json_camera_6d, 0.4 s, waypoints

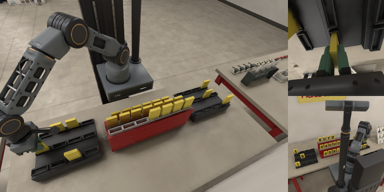R -420 196 547, -7 66 75, 39 71 -59, 11. Base. Camera 658, 6 -65 -76
{"arm": {"position": [-0.420, 0.196, 0.547], "rotation": [0.919, -0.253, 0.302, 0.389, 0.712, -0.585], "gripper": 0.011}, "base": [0.000, 0.000, 0.000]}

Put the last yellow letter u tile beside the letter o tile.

{"arm": {"position": [-0.406, 0.163, 0.512], "rotation": [0.919, -0.253, 0.303, 0.389, 0.711, -0.586], "gripper": 0.000}, "base": [0.000, 0.000, 0.000]}
